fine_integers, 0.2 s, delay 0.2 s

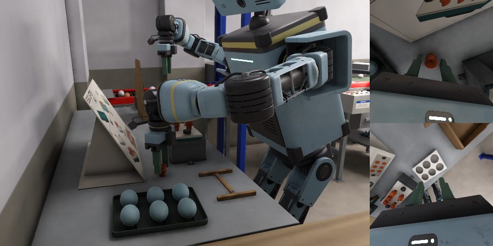R 343 -359 272, 0 0 -100, -54 -84 0, 39. L 481 148 31, -1 0 -100, -61 -79 0, 44. Base. Camera 643 988 404, -26 -93 -27, -96 28 -2
34270,-35861,27206,-30141,8843,-72,3860,48139,14763,3131,29697,-10187,-138,4425,0,0,0

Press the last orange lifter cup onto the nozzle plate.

34272,-35861,27206,-30141,8845,-73,3860,48135,14765,2332,29700,-10185,-112,4425,-17,-10,1
